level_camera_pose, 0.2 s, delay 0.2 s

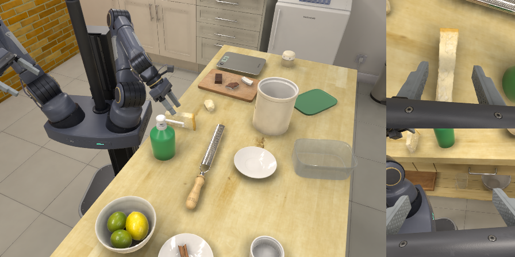R -570 535 842, 79 61 -12, -21 7 -98, 110. L -79 738 954, 56 79 -26, -23 -16 -96, 58. Camera 823, 0 67 75, 100 1 0
R357634461579561488479507402110 L480685488556579474477484404058

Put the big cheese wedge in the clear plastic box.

R357634460 L480693488
